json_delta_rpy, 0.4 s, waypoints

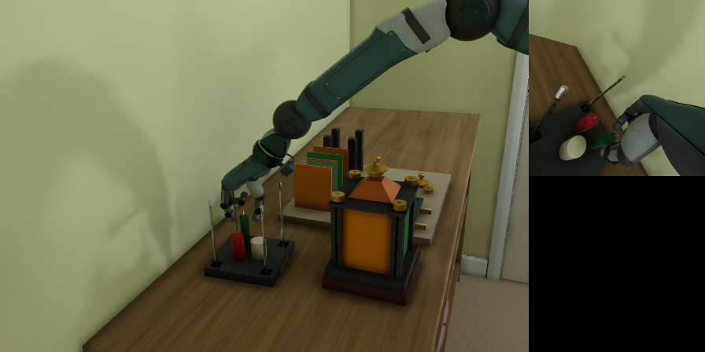R 763 -192 879, -2 -9 -100, 99 -15 -1, 19, tips 15 23 124, 16 71 126, 6 43 73. Base. Camera 750 738 1353, -4 -92 -38, -100 6 -6

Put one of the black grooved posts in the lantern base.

{"arm": {"position": {"x": -9.1, "y": -9.4, "z": 69.1}, "rotation": {"roll": -0.4, "pitch": 0.3, "yaw": 0.0}, "grip": 0.21, "thumb": {"thumb_x": 0.2, "thumb_y": -0.7, "thumb_z": 0.1}, "index": {"index_x": -0.6, "index_y": 1.1, "index_z": -0.7}, "middle": {"middle_x": 0.0, "middle_y": 0.8, "middle_z": 1.1}}}
